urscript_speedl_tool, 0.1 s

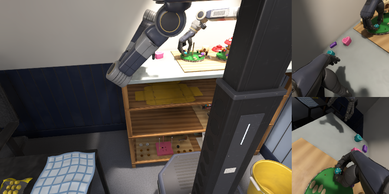R 257 380 1115, 9 100 -1, -99 9 -6, 17, tips 15 29 125, 24 61 126, 6 60 125, -10 43 56, -22 42 51. L 24 328 948, 0 100 0, 11 0 -99, 96, tips 15 12 123, 21 -106 124, 4 -106 125, -13 -107 122, -28 -104 102. Base. Camera 1303, -2 55 83, 100 3 0

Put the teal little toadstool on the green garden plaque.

speedl(in_tool([0.001, 0.000, 0.034, 0.02, -0.03, 0.01]), a=5) # right
rq_move(249) # right
set_thumb([-0.003, -0.013, 0.006]) # right
set_index([0.000, 0.010, 0.001]) # right
set_middle([0.000, 0.000, 0.000]) # right
set_ring([0.000, 0.000, 0.000]) # right
set_little([0.000, 0.000, 0.000]) # right
speedl(in_tool([0.000, 0.000, 0.000, 0.00, 0.00, 0.00]), a=5) # left
rq_move(0) # left
set_thumb([0.000, 0.000, 0.000]) # left
set_index([0.000, 0.000, 0.000]) # left
set_middle([0.000, 0.000, 0.000]) # left
set_ring([0.000, 0.000, 0.000]) # left
set_little([0.000, 0.000, 0.000]) # left
set_base([0.000, 0.000, 0.00])
